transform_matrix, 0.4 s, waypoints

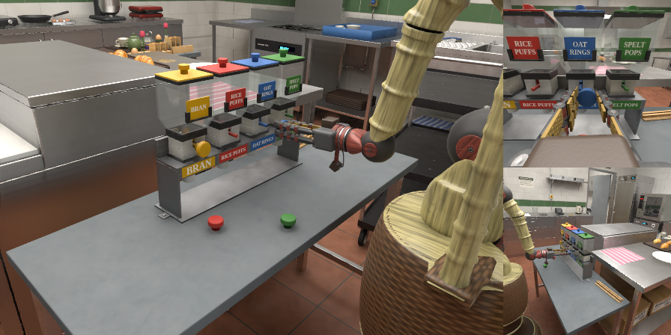R 526 1 194, 99 5 -10, 5 -100 5, 37. Base. Camera -149 815 566, 64 -64 -43, -70 -72 3
matrix: 0.095 0.053 0.994 0.526 0.055 -0.997 0.048 0.001 0.994 0.050 -0.098 0.194; gripper: 0.037
base: 0.000 0.000 0.000

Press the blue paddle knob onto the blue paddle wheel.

matrix: 0.012 0.065 0.998 0.538 0.006 -0.998 0.065 0.025 1.000 0.005 -0.012 0.208; gripper: 0.030
